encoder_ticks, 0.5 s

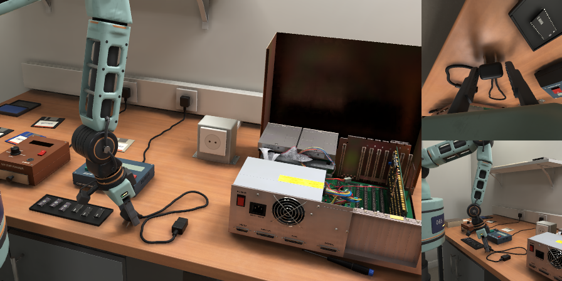R joints -5 63 -8 130 -16 -33 8, 440 -6 19, 32 5 -95, -17 98 -1, 48. Torso joints 297. Camera 183 -870 646, 43 80 -42, 89 -46 4
1991,2770,1963,3522,1867,1674,2133,48,297

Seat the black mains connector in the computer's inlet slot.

2086,2685,1968,3542,1681,1708,2082,48,297
